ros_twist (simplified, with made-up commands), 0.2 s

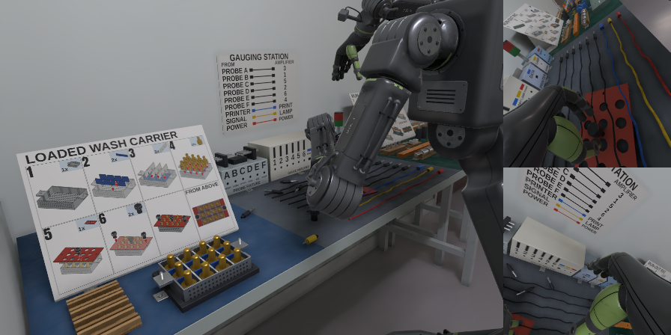R 424 51 363, 0 0 -100, 100 0 0, 96, tips 15 -12 123, 21 106 124, 4 106 125, -13 107 122, -28 104 102. L 338 132 52, 3 -6 -100, -50 86 -7, 35, tips 15 -22 124, 24 -72 125, 6 -71 125, -10 -40 66, -21 -39 60. Base. Camera -444 750 394, 89 -36 -29, -39 -92 -6

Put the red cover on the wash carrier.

right_twist: {linear: {x: 0.000, y: 0.000, z: 0.000}, angular: {x: 0.00, y: 0.00, z: 0.00}}
right_gripper: {position: 0.096}
right_thumb: {thumb_x: 0.000, thumb_y: 0.000, thumb_z: 0.000}
right_index: {index_x: 0.000, index_y: 0.000, index_z: 0.000}
right_middle: {middle_x: 0.000, middle_y: 0.000, middle_z: 0.000}
right_ring: {ring_x: 0.000, ring_y: 0.000, ring_z: 0.000}
right_little: {little_x: 0.000, little_y: 0.000, little_z: 0.000}
left_twist: {linear: {x: -0.002, y: 0.000, z: -0.055}, angular: {x: 0.00, y: 0.01, z: 0.00}}
left_gripper: {position: 0.035}
left_thumb: {thumb_x: 0.001, thumb_y: -0.013, thumb_z: -0.002}
left_index: {index_x: 0.000, index_y: 0.001, index_z: 0.000}
left_middle: {middle_x: 0.000, middle_y: 0.000, middle_z: 0.000}
left_ring: {ring_x: 0.000, ring_y: 0.000, ring_z: 0.000}
left_little: {little_x: 0.000, little_y: 0.000, little_z: 0.000}
cmd_vel: {linear: {x: 0.000, y: 0.000}, angular: {z: 0.00}}
